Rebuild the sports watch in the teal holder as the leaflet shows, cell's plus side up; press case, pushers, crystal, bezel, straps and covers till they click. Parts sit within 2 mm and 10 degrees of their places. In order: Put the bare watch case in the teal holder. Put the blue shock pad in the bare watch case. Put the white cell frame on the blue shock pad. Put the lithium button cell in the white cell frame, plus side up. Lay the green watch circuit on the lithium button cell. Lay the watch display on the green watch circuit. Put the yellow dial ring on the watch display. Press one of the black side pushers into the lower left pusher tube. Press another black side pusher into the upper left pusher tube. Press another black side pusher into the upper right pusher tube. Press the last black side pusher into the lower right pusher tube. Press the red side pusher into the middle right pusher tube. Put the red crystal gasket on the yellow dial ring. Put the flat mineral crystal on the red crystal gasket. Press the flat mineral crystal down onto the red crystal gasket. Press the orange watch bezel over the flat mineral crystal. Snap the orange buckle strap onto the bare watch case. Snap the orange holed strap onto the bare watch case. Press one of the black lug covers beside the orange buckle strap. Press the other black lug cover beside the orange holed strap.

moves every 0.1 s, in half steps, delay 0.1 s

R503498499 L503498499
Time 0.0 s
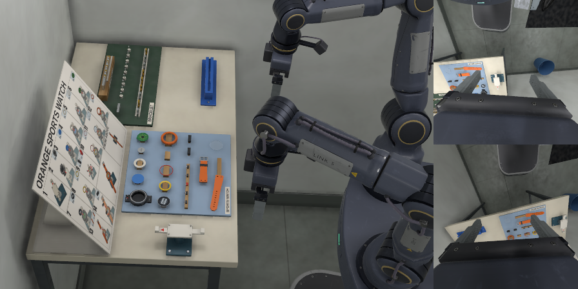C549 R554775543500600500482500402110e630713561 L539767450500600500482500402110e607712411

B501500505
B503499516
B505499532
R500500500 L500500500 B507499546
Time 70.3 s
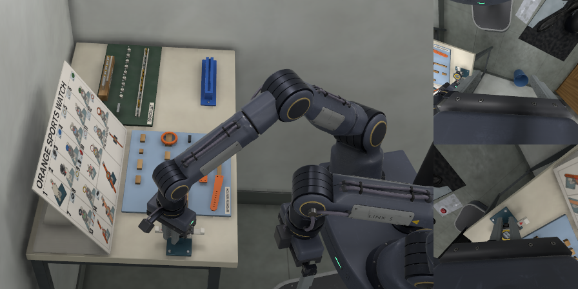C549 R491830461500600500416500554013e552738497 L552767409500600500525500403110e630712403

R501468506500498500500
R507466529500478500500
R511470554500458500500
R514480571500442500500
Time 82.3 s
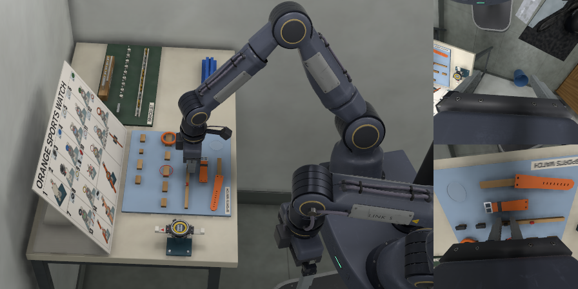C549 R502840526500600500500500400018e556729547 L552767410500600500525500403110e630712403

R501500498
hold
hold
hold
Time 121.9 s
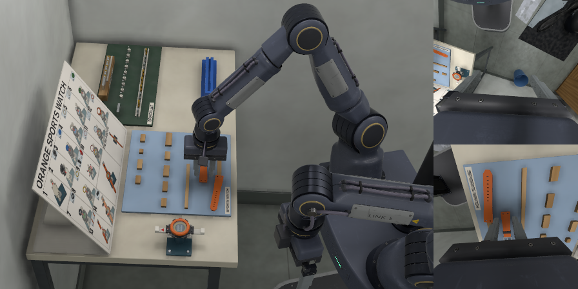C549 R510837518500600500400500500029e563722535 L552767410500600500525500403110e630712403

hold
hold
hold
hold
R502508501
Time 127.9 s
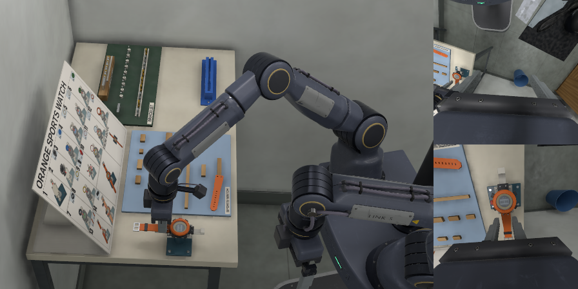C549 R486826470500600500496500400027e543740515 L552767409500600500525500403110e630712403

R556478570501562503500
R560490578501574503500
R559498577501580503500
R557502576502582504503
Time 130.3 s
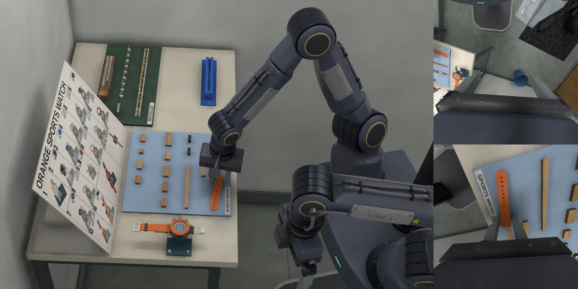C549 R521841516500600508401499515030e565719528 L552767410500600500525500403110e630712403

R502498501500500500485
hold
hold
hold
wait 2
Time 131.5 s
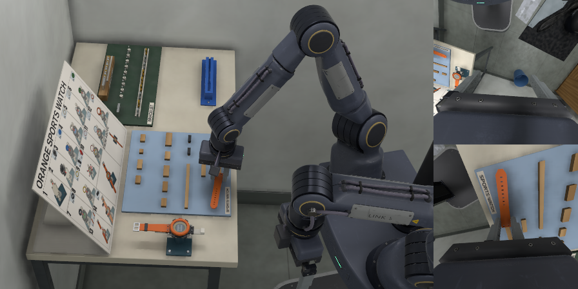C549 R520836515500600508401499511021e567718529 L552767410500600500525500403110e630712403

R485446448496438499500e512494511
R481458433497428498500e496502499
R478472429498424499500
R478480429497422498500
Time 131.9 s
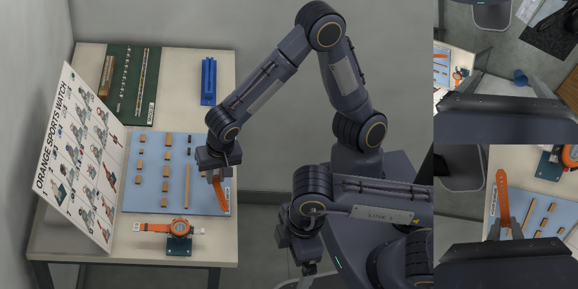C549 R517826503497600505407499464021e570717532 L552767410500600500525500403110e630712403

R480486430497424498500
R481490429497422498500
R481494429498422496500
R480498428498424496500
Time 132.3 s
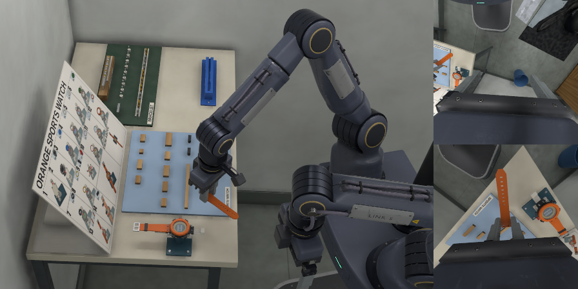C549 R512823488498600501443500418021e565720529 L552767410500600500525500403110e630712403

R479502425498430499500
R480508428498436499500
R485514444499452497500
R491518467498470499500
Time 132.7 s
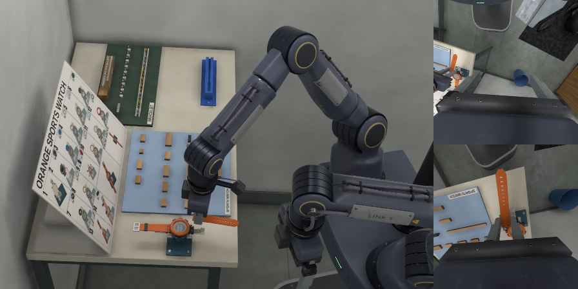C549 R507824472500600500490500401021e556727522 L552767409500600500525500403110e630712403

R497510486500486500500
R501502496500496500500
hold
hold
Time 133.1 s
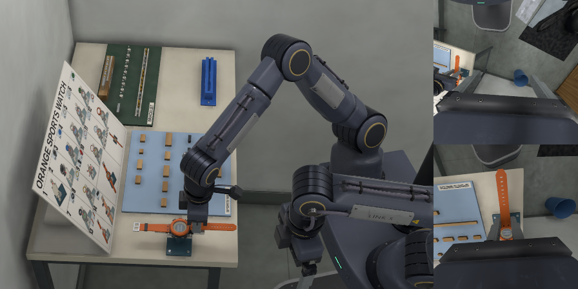C549 R506827469500600500499500400021e553730519 L552767409500600500525500403110e630712403

R501502503
R501506503
R501510503
R502510501
R502510501
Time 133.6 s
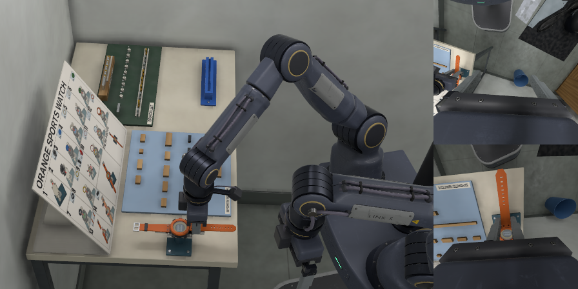C549 R506828469501600500499500400021e552730519 L552767409500600500525500403110e630712403

R502510501
R502510501
R502510501
hold
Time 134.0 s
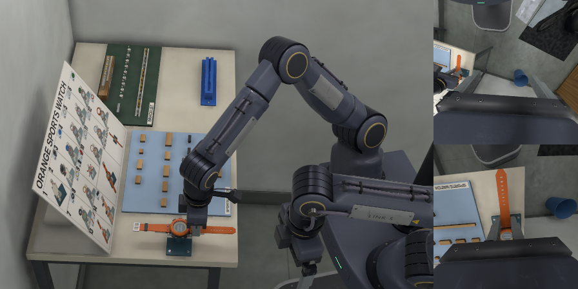C549 R506830469500600500499500400021e551731518 L552767409500600500525500403110e630712403

R502506501
hold
hold
R502502501
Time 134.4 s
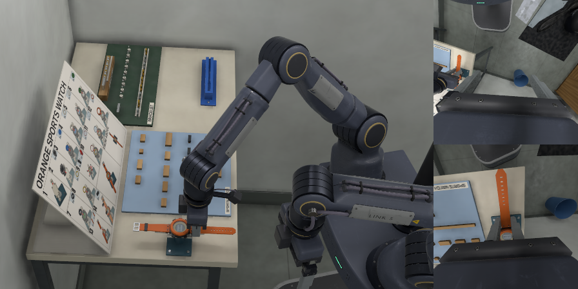C549 R506831469500600500499500400021e551731518 L552767409500600500525500403110e630712403

R502500501500500500515
R502498501500500500506
hold
hold
hold
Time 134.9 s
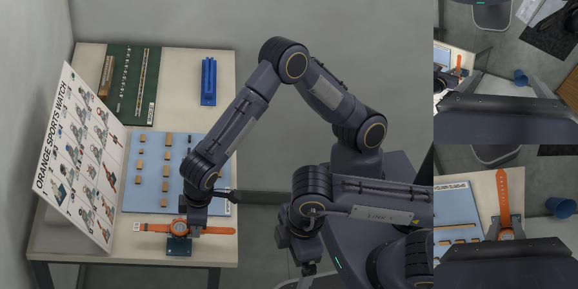C549 R506831469501600500499500400027e551731518 L552767409500600500525500403110e630712403

hold
R503496502
R502482501
R501468506
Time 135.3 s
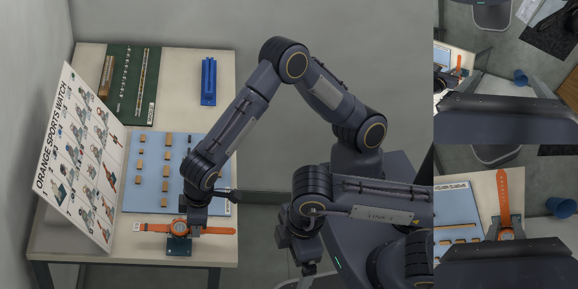C549 R506830469501600500499500400027e551731519 L552767409500600500525500403110e630712403

R499466533
R493472566
R491480598
R488488620
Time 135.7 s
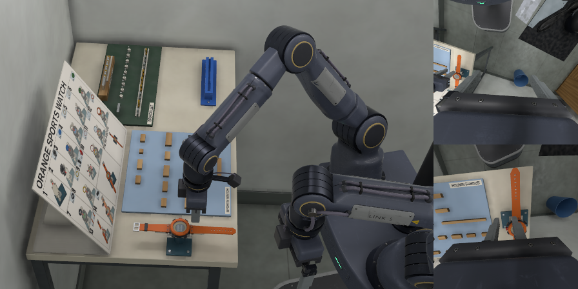C549 R505824478500600500499500400027e554728524 L552767409500600500525500403110e630712403

R488498630
R487504627500500500503e518494566
R488508630e516498565
R489512626
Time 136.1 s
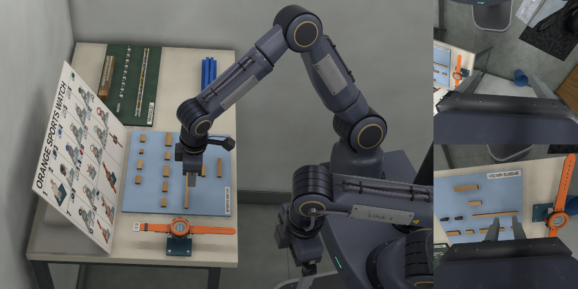C549 R502824506500600499499499400027e559725539 L552767410500600500525500403110e630712403

R489520626
R487526617
R491534601502500501500
R493538578
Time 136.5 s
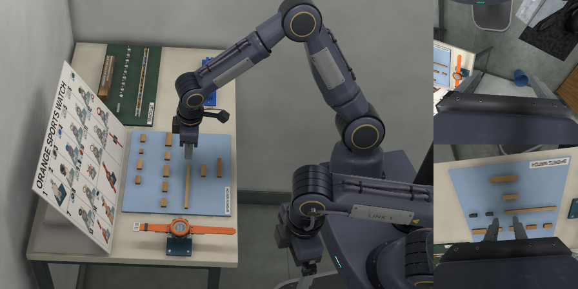C549 R499829532500600499499499400030e561726550 L552767410500600500525500403110e630712403

R497538547
R499532523
R502518508
hold
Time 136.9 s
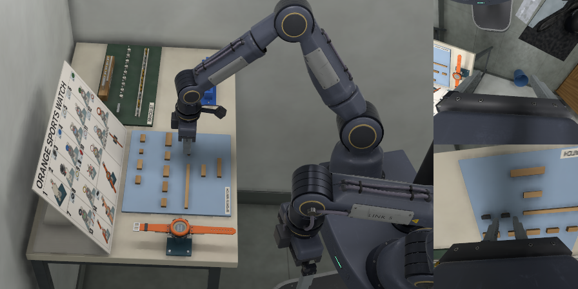C549 R498836541500600500499500400030e559729553 L552767410500600500525500403110e630712403

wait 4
R501498498
hold
R501498498
hold
hold
R503506499
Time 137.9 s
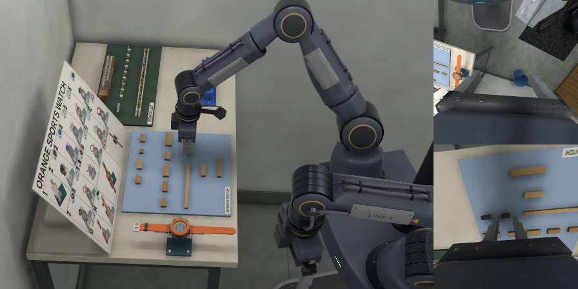C549 R498837541500600500499500400030e558729553 L552767410500600500525500403110e630712403

R503514499
R503514499
R501510498
R503506499
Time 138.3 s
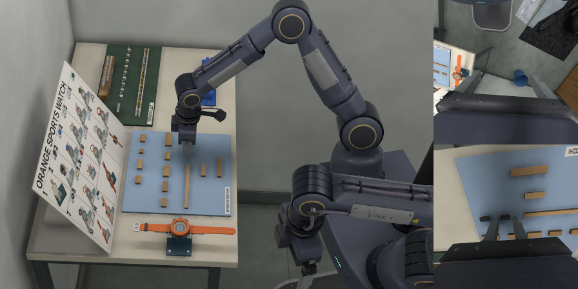C549 R498839541500600500499500400030e557730553 L552767410500600500525500403110e630712403

hold
hold
R500498500500500500485
hold
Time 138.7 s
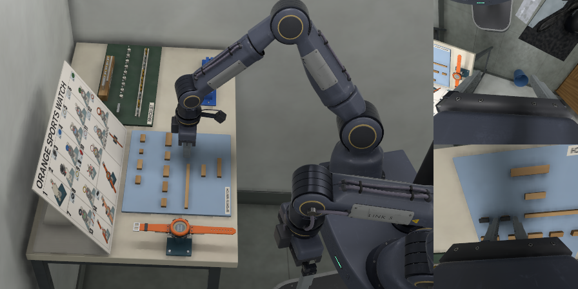C549 R498840541500600500499500400030e557731553 L552767410500600500525500403110e630712403

hold
hold
hold
hold
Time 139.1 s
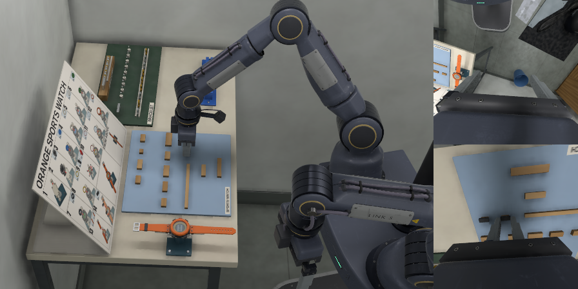C549 R498840541500600500499500400021e557731553 L552767410500600500525500403110e630712403

hold
R503498499500500500494
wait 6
R503486499
R502470497
R498454479
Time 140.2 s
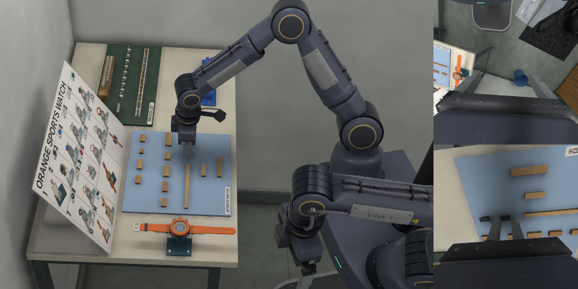C549 R498838541500600500499500400021e557730553 L552767410500600500525500403110e630712403

R495444455
R490446420
R486456390
R483468377
